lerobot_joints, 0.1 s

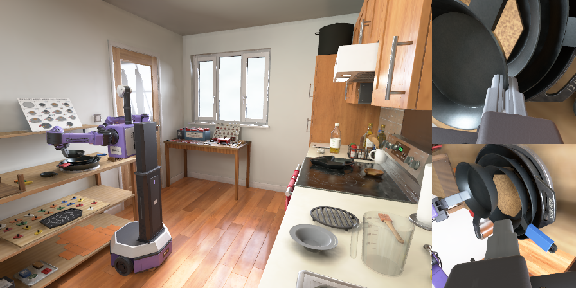R joints 120 55 65 108 -22 -57 53, 497 -83 229, 7 75 -66, -6 -65 -75, 0. L joints 104 65 79 108 -47 -88 -104, 498 227 133, 7 -33 -94, -15 93 -33, 5. Torso joints 706. Base. Camera -1265 1535 574, 34 -92 -19, -94 -34 0
{"right_j1.pos": 120.4, "right_j2.pos": 55.5, "right_j3.pos": 65.0, "right_j4.pos": 108.0, "right_j5.pos": -22.1, "right_j6.pos": -57.4, "right_j7.pos": 53.4, "right_grip.pos": 0, "left_j1.pos": 103.8, "left_j2.pos": 65.4, "left_j3.pos": 78.7, "left_j4.pos": 108.2, "left_j5.pos": -47.0, "left_j6.pos": -87.6, "left_j7.pos": -104.3, "left_grip.pos": 5, "t1.pos": 705.6, "forward.pos": 0.0, "left.pos": 0.0, "turn_left.pos": 0.0}

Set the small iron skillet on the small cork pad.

{"right_j1.pos": 120.4, "right_j2.pos": 55.6, "right_j3.pos": 64.9, "right_j4.pos": 108.2, "right_j5.pos": -22.2, "right_j6.pos": -57.3, "right_j7.pos": 53.4, "right_grip.pos": 0, "left_j1.pos": 102.1, "left_j2.pos": 65.1, "left_j3.pos": 80.3, "left_j4.pos": 108.4, "left_j5.pos": -43.0, "left_j6.pos": -90.1, "left_j7.pos": -113.7, "left_grip.pos": 0, "t1.pos": 706.2, "forward.pos": 0.0, "left.pos": 0.0, "turn_left.pos": 0.0}
